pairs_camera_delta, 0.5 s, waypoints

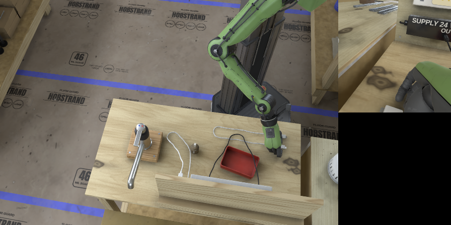R 472 151 1481, 49 49 72, -18 87 -46, 16, tips 15 24 108, 17 67 108, 6 43 75, -9 40 66. Base. Camera 1393, -4 -48 -88

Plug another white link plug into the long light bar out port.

position x=-4 y=+14 z=-3 rotation rx=-0.2 ry=+0.1 rz=+0.2 grip=-1 thumb thumb_x=+1 thumb_y=+1 thumb_z=-1 middle middle_x=+0 middle_y=+0 middle_z=+0 ring ring_x=+0 ring_y=+0 ring_z=+0 | base forward=+0 left=+0 turn_left=+0.0
